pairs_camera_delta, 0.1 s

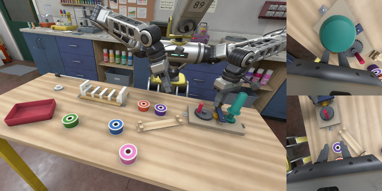R 104 -36 542, 38 82 43, -25 53 -81, 36. L 344 34 591, -5 83 56, -93 17 -33, 25. Base. Camera 411, 5 -83 -56

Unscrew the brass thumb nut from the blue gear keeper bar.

R: position x=+0 y=+0 z=+0 | L: position x=-1 y=+0 z=+0 rotation rx=+1.4 ry=-23.1 rz=-15.6 grip=-25
